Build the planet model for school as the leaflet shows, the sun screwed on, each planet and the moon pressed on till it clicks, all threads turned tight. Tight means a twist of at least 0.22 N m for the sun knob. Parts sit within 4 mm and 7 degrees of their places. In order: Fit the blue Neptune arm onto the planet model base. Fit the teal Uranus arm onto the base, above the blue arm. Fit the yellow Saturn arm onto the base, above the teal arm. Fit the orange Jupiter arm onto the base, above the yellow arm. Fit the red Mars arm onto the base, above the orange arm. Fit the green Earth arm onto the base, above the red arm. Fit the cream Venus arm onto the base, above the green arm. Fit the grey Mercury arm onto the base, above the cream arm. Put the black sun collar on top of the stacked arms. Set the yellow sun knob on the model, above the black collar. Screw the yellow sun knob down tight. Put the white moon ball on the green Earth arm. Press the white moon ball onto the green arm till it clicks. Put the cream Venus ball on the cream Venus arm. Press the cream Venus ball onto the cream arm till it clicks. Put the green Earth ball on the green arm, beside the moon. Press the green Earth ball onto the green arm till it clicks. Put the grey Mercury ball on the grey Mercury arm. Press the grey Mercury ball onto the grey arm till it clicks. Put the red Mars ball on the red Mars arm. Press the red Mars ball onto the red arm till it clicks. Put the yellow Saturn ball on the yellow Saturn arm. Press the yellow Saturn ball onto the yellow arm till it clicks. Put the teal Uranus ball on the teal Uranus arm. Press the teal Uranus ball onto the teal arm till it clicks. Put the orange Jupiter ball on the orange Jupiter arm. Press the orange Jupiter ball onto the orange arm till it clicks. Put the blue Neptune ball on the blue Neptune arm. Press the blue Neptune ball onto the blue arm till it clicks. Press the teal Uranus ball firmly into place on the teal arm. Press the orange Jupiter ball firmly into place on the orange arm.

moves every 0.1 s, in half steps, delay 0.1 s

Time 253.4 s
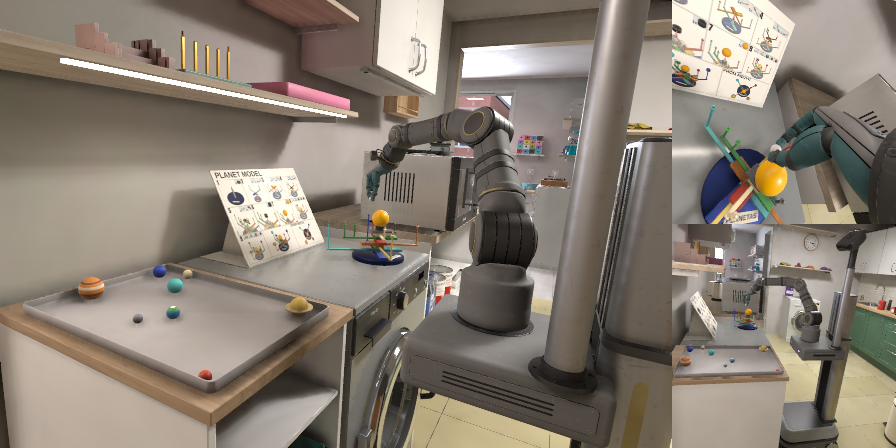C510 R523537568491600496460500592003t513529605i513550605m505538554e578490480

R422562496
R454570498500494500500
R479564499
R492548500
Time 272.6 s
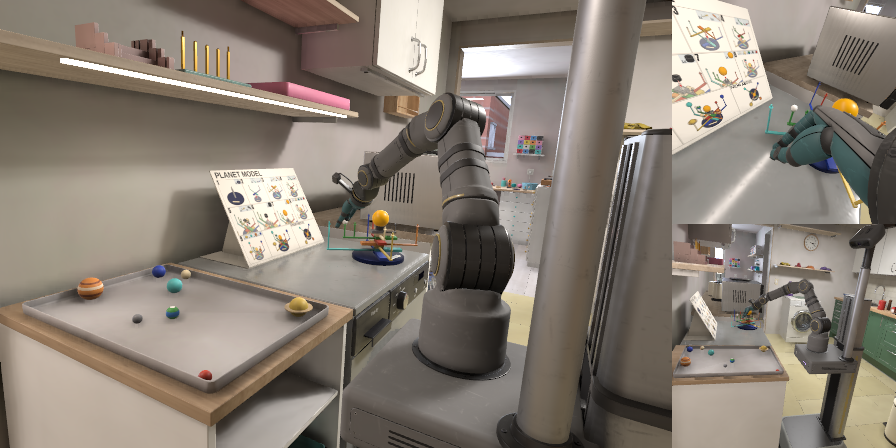C510 R511552540449585513526500597000t512533605i515542605m505536561e560488441

R650476568502494501500m500500501
R631486559t500506498i500498499
R605496545502496499500t501507498i501496499m500500499
R570506529m500500498
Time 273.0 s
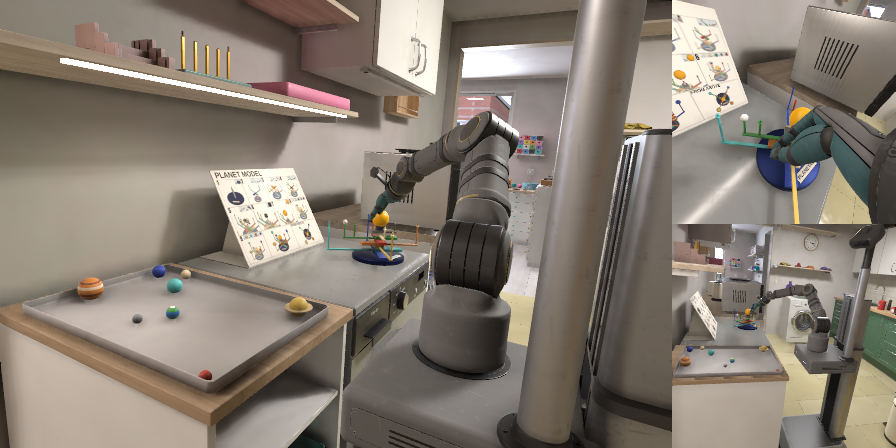C510 R534549551448585512523500597000t512534605i514543606m505536562e574496445

R540510518500498500500m500500497
hold
R505506505t500504498i500496498m500500498
hold
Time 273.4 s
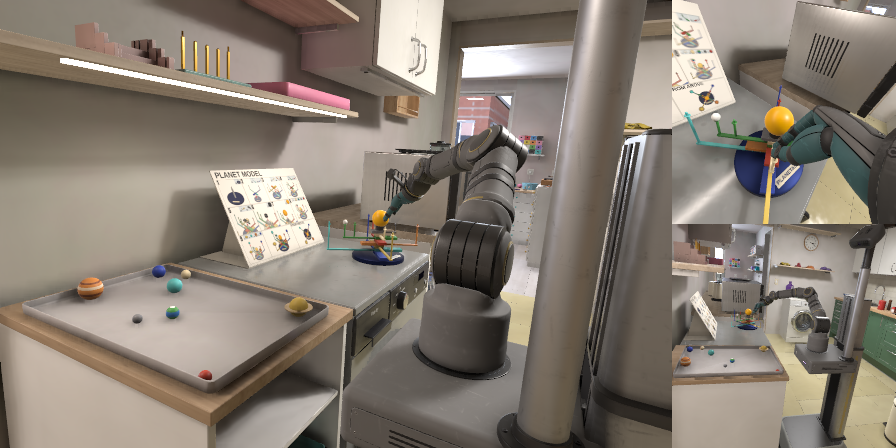C510 R541550554448585512522500598000t512535605i515543606m505537559e577499446

hold
hold
Ri501496499
Rt501504499
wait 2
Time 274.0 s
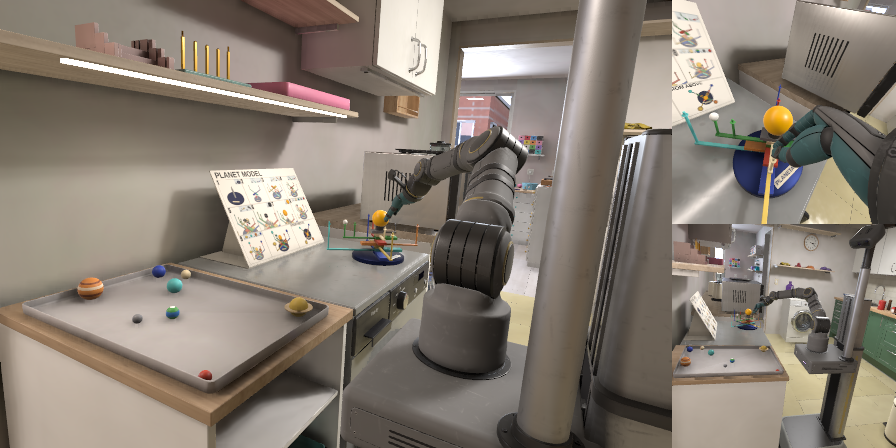C510 R541550554448585512522500598000t512535604i515544606m505537558e577499446

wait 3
R498500499
hold
hold
Rt500503498
Ri500497498
Ri500497499
hold
R498502501
R498504501498500499500
R496508501
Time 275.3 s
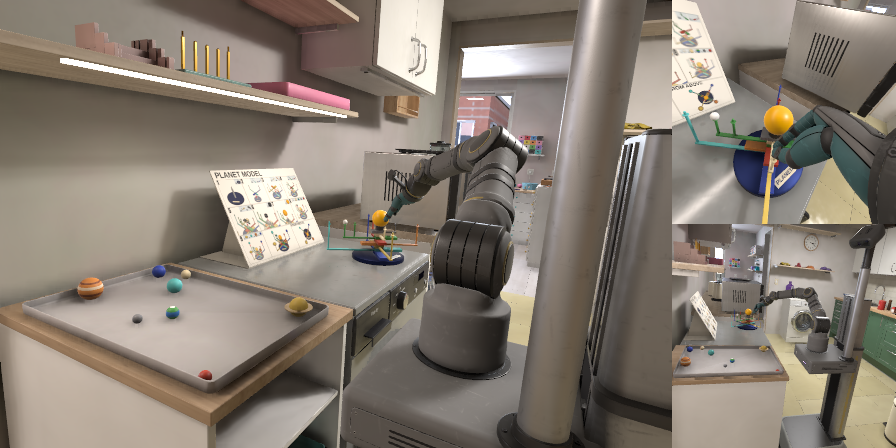C510 R541550554448585512522500598000t512535603i515544606m505537558e577499446

R496510501
R496512501
R498512501
R498512501
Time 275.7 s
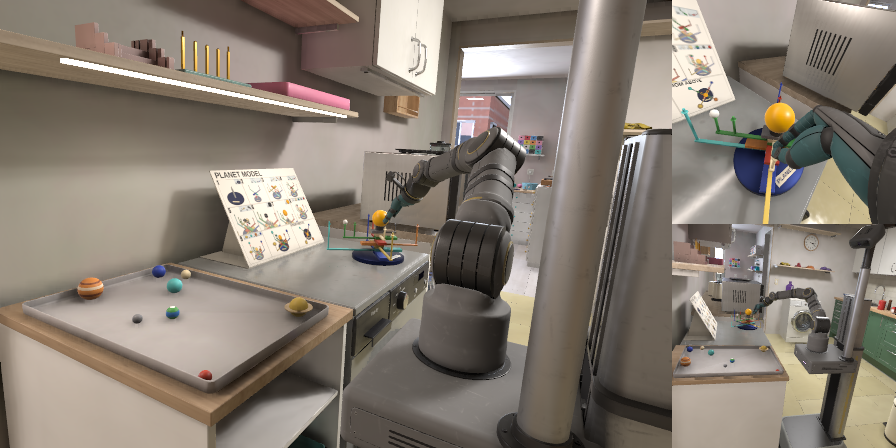C510 R541552554448585511522501598000t512535603i515544606m505537558e576500447

R498512501
R498510501
R500510500
hold
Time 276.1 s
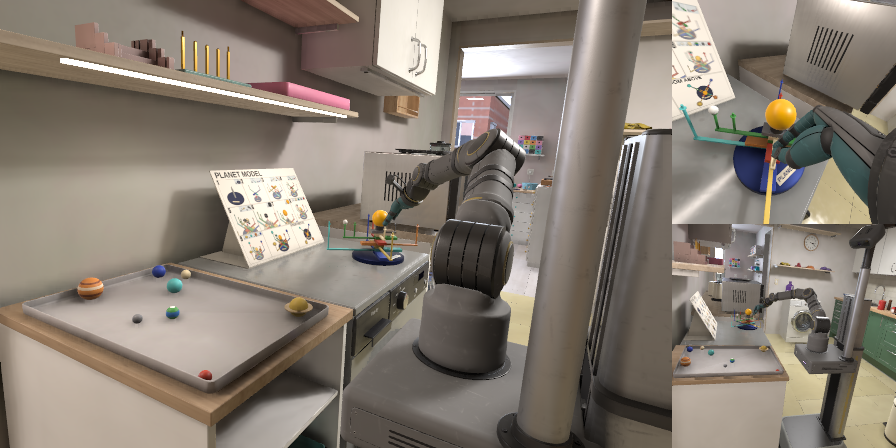C510 R541554554448585511522501598000t512535603i515544606m505537558e576500447

hold
hold
R498500499
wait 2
Rt501503499
Rt501496501i500504501m500500501
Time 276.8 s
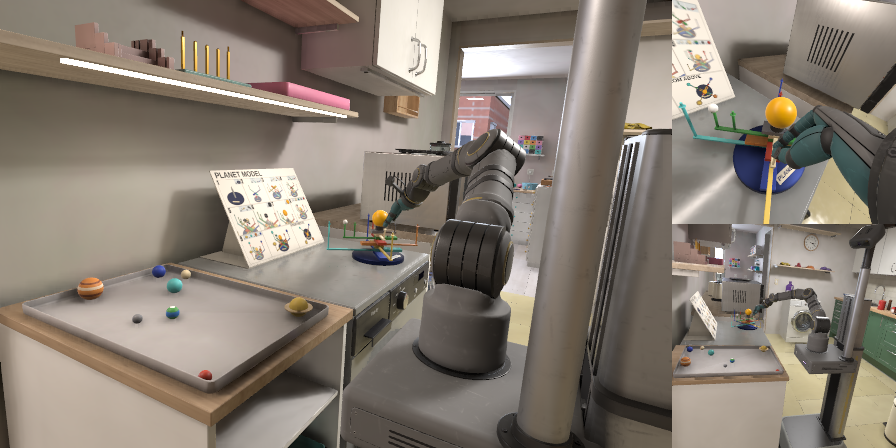C510 R541555554448585511522501598000t512535603i515544606m505537558e577500447

Rt500486501i499514501m500500503
Rt500482500i498518500m500500504
Rt500485500
Rt500492500m500500502
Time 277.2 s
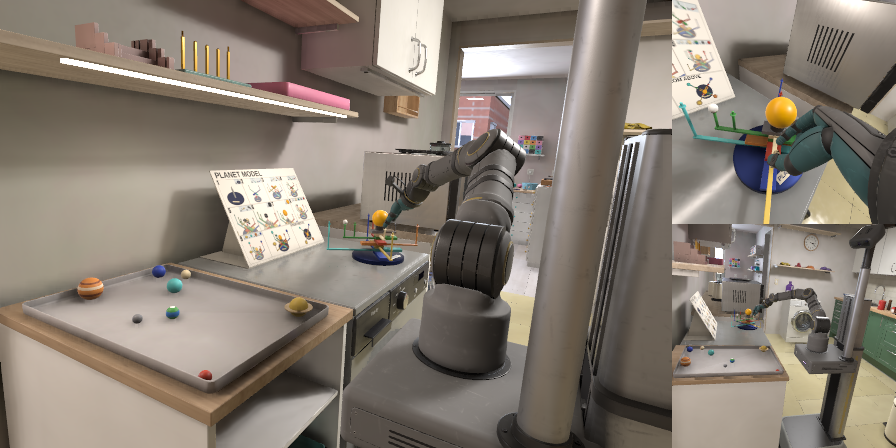C510 R541555554448585511522501598016t512520604i513559606m505536561e577500447

hold
Ri500500499
R500496500499500496500t500501500i500499500
R501486502497500490500
R502476501497500482500t501504500i500497500
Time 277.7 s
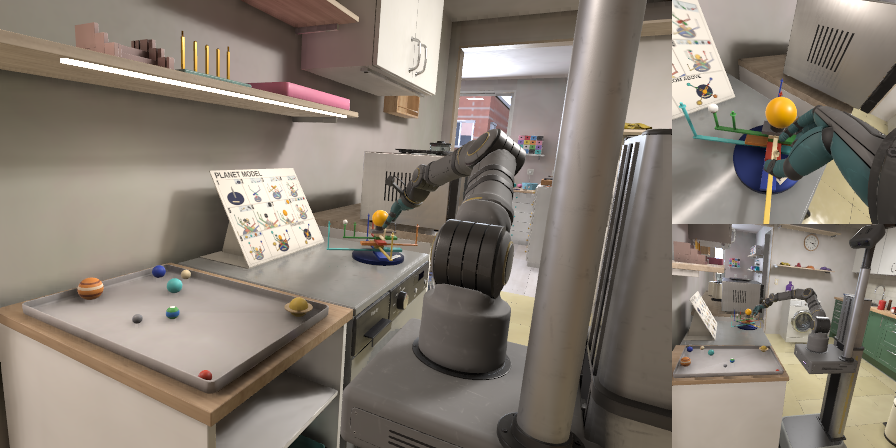C510 R541554554449585511522501598019t512517604i513561605m505536562e576500447

R502472501496500476500t501505501i500494500
R498472501495500474500t500504500
R496480501495500474500t500504500i500494500
R492488502495502474500t500505500i500494500
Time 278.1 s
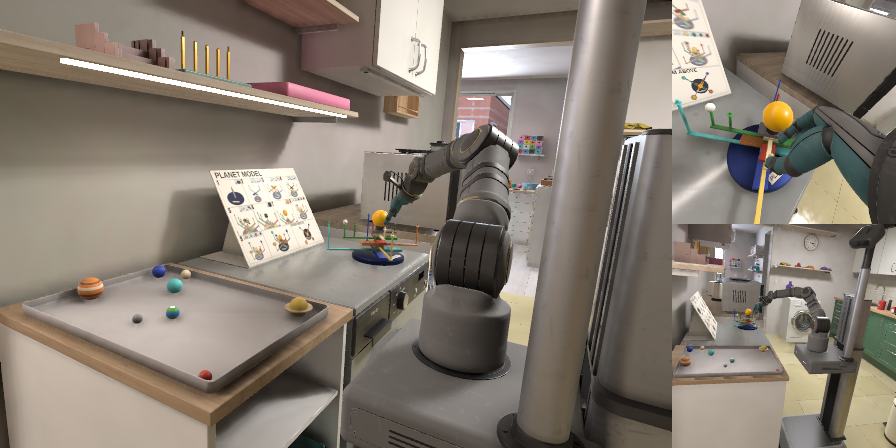C510 R542551554460591509522500598012t513521605i513556606m505536562e571497448

R492494502495500472500i500494500
R492496502495502474500t500504500i500494500
R494498502t500505500i501494500
Rt500505500i501494500
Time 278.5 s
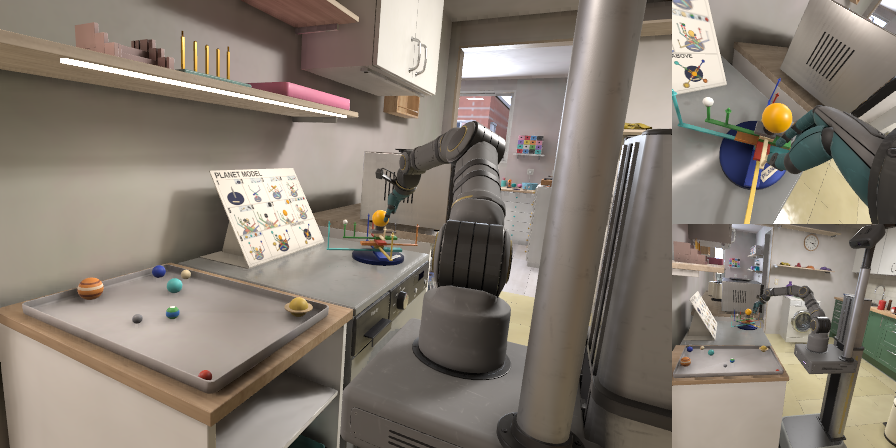C510 R541550554473596506522500597004t513526605i513549606m505536562e565497449

R498504501499500496500t500505500i501493499e503506503
R498508499t500505500
R498512499t499505500
R498514501t500505500
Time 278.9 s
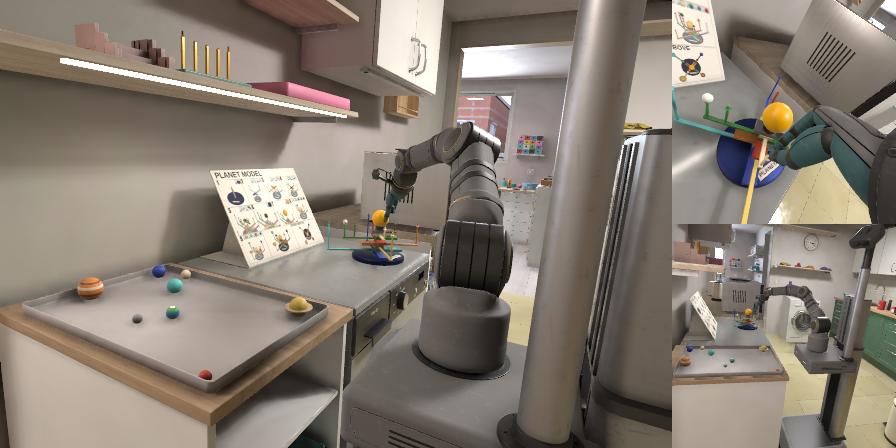C510 R541550554475597506522500597000t513532605i514543605m505536562e565498449

R500516500t500504499i500497499
R500516500t501507498i501493498m500500498
R500512500t500505498i501494498m500500497
R500508500
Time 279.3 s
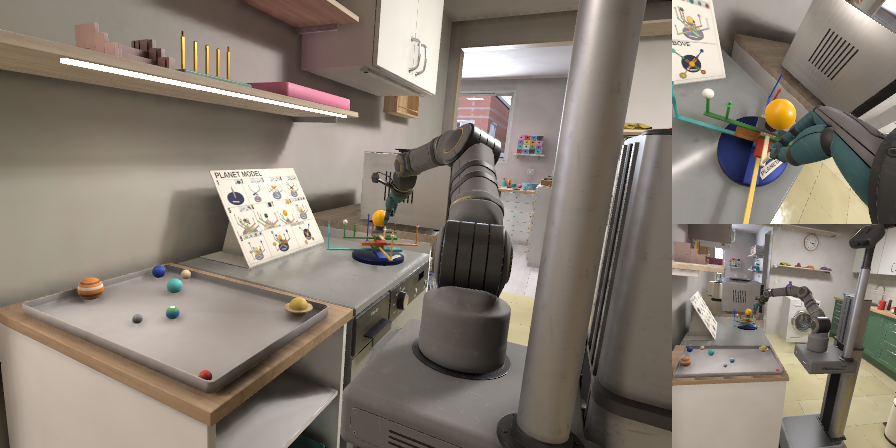C510 R541553554475597506522500597000t513534605i514543605m505536561e566498449

Rm500500498
Rm500500498
Ri501496498
hold
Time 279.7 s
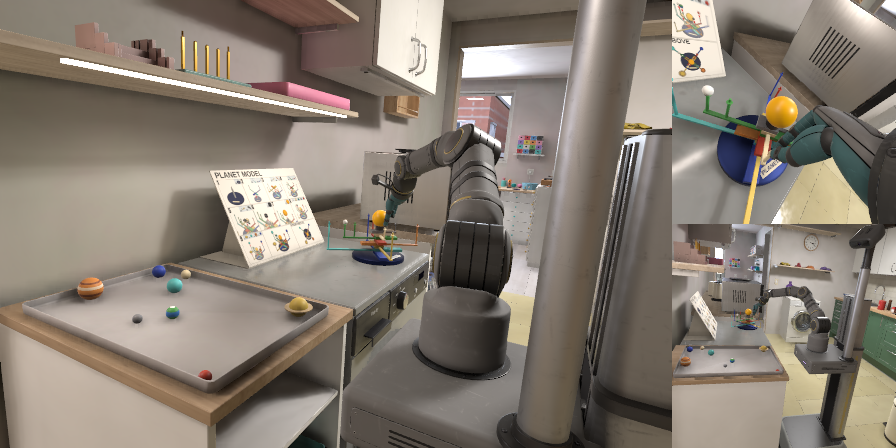C510 R541554554475597506522500597000t512533605i514542605m505536558e566498450

Rt501504498i501496499
R498500501
Rt500501499i500499500
Rt500493500i499508501m500500502
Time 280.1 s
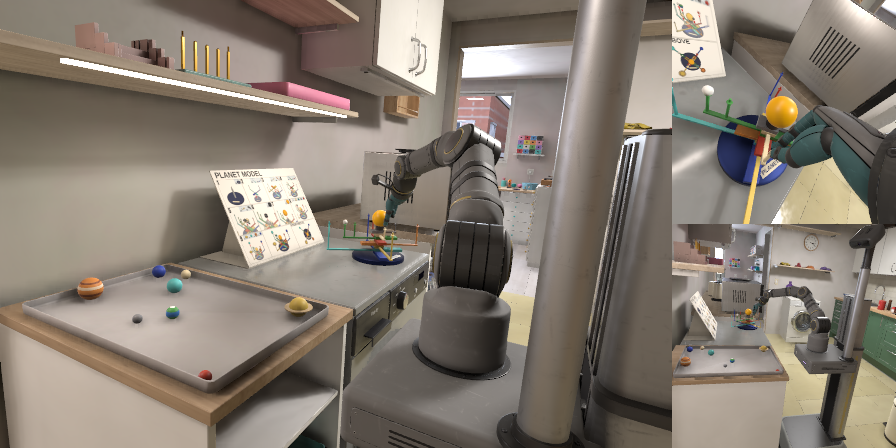C510 R541554555475597506522500597000t513533604i515542605m505536558e566498450

Rt500486500i498517500m500500504
Rt500485500i498519500m500500504
Rt500489500i499515499
Rt500495500i499507499
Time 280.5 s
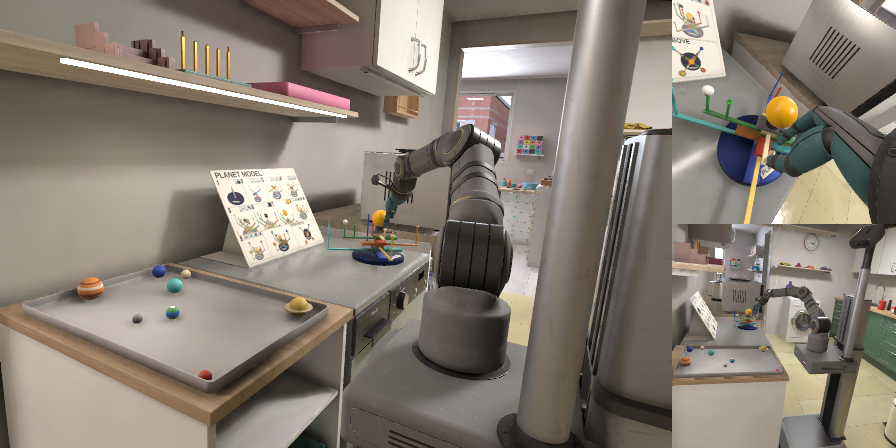C510 R541554555475597506522500597016t513519604i513560606m505536562e566498450

hold
Ri500499500
R499496498
R499494498t500501500
R499488498
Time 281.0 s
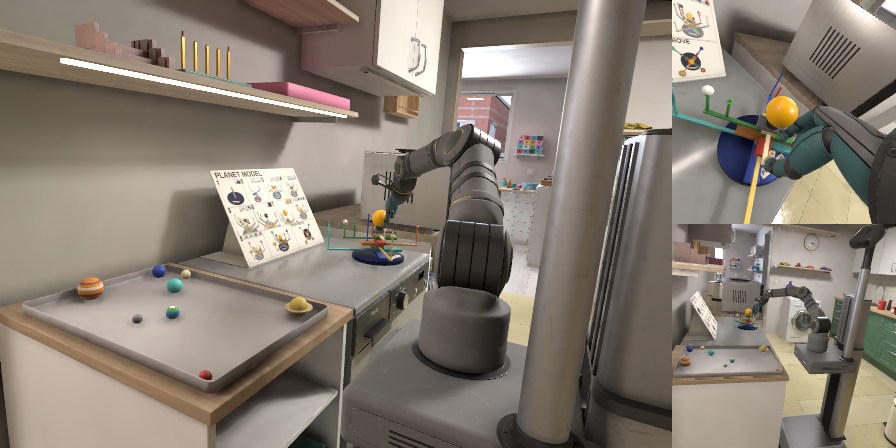C510 R541554554475597506522500597019t513518604i513561606m505536562e566498449

R498482501
R498478501
R498476501
R498478501
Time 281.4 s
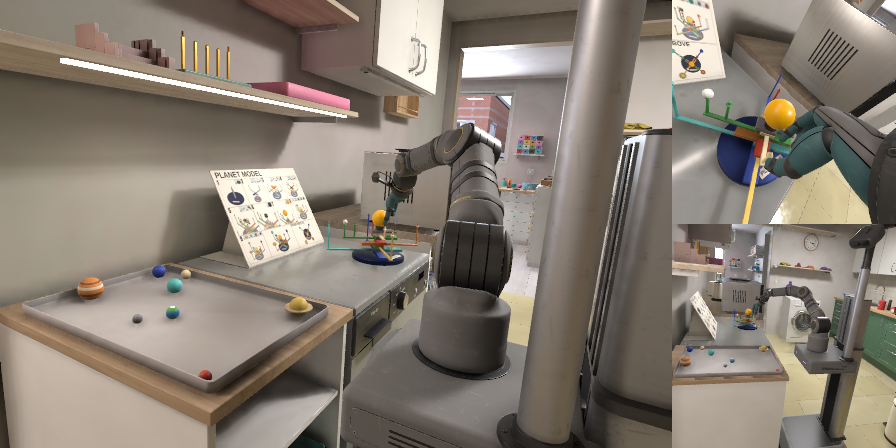C510 R541551554475597506522500597018t513518604i513561606m505536562e565498449

R498484501
R498488501
hold
hold
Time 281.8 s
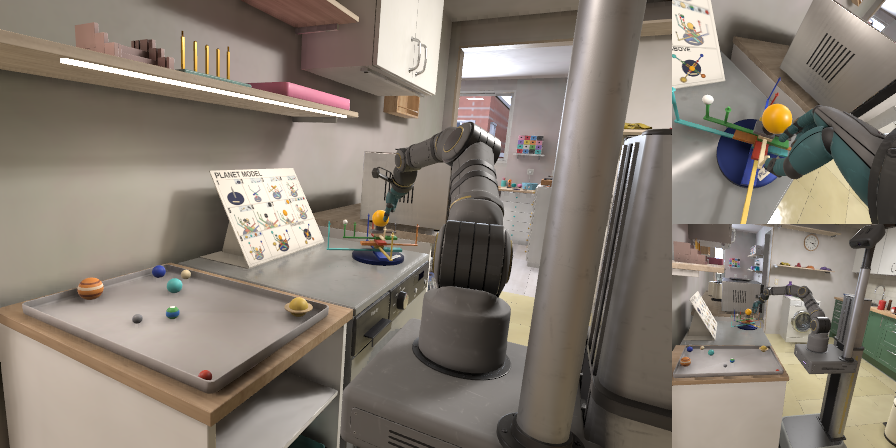C510 R541549554475597506522500597018t513519604i513561606m505536562e565497449

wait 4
R502502499
R504506499t500502500i500496499
R506508500t500504500i500493499
R506508500t500504500i500494500
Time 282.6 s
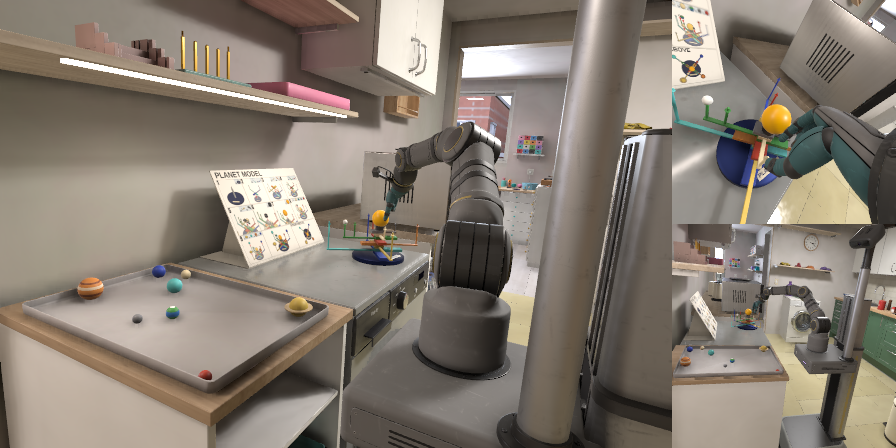C510 R541549554475597506522500597016t513519604i513559605m505536562e566497449

Rt500504500
Rt500504500i500496500
Ri501495500
Rt500504500i501495500
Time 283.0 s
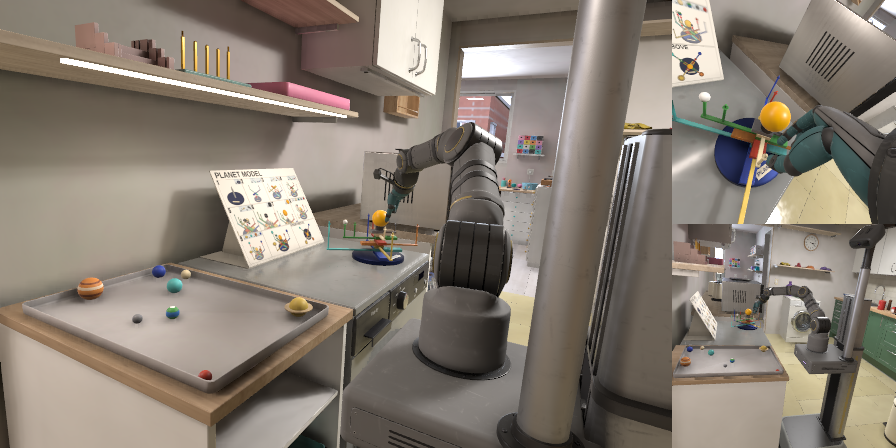C510 R542550555475597506522500597008t513524604i513553605m505536562e566497449

Rt500504500i501495500
Rt500504500i500495500
R498502501t500504500i500495500
R498506501t500504500i500495500
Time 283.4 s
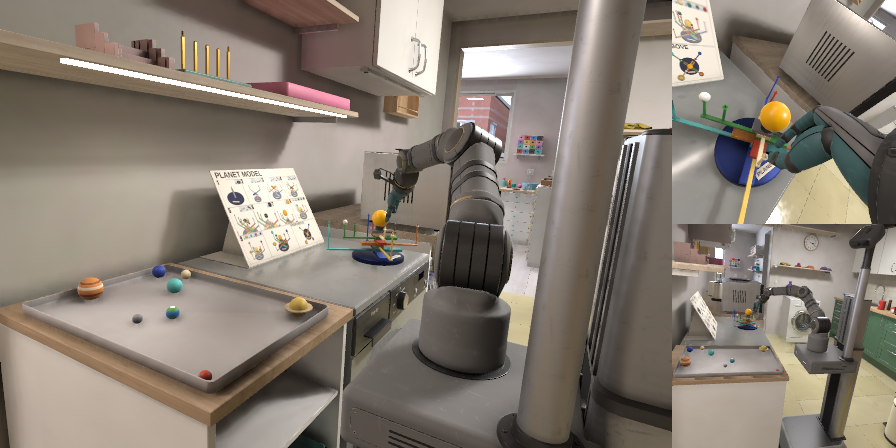C510 R542550555475597506522500597001t513528604i514548606m505536562e566498449

R496512499t500504500i501495499
R496514499t500504500
R494516500t499504500
R496516499t500505500i500499500
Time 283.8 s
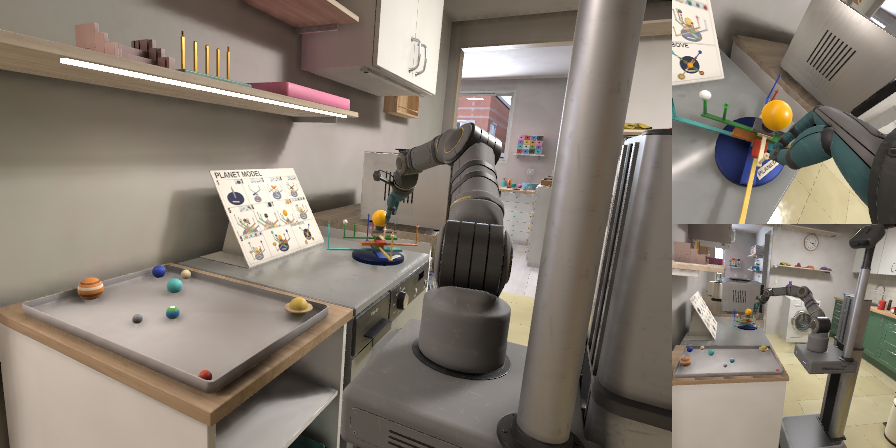C510 R542552554475597506522500597000t513532605i514543605m505536562e566498449

R496514499t500503499i500498499
Rt501507497i501492497m500500499
R498504501t500505498i501494498m500500497
R498502501
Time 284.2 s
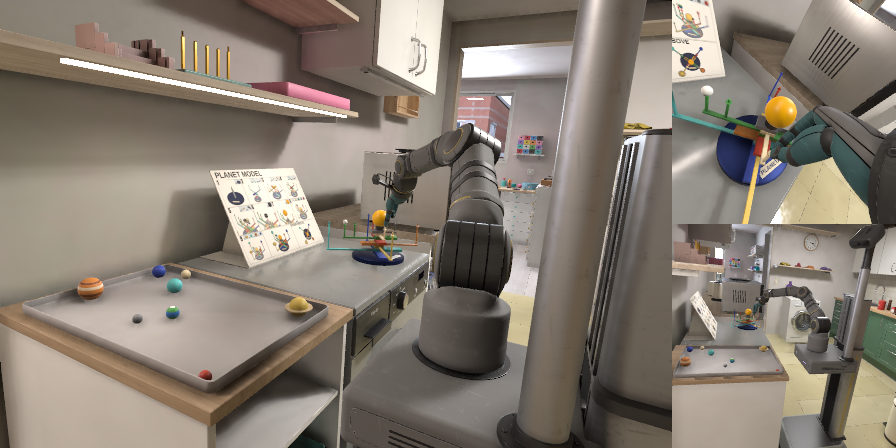C510 R541554554475597506522500597000t513534604i514543605m505536562e566498449

Rm500500497
Rm500500498
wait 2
Rt500502499i500498499
Rt500495500i499506501m500500502
Rt500486500i499515501m500500504
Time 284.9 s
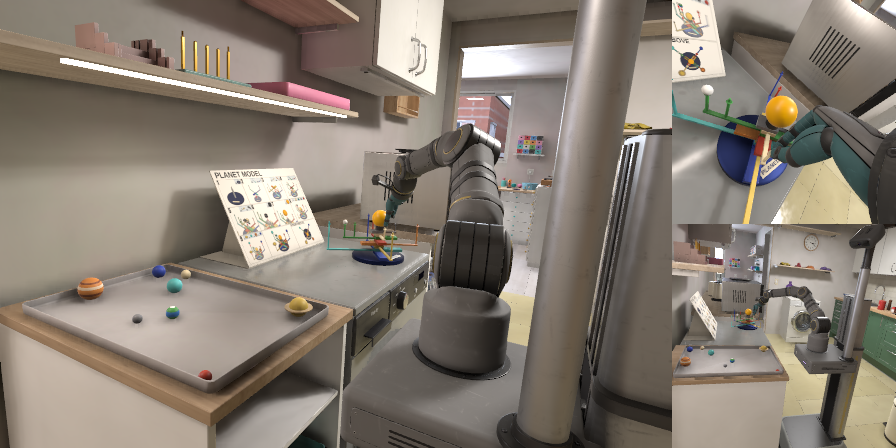C510 R541554555475597506522500597000t512534604i514543605m505536558e566498450

Rt500485500i499517500m500500504
Rm500500502
Rm500500501
hold
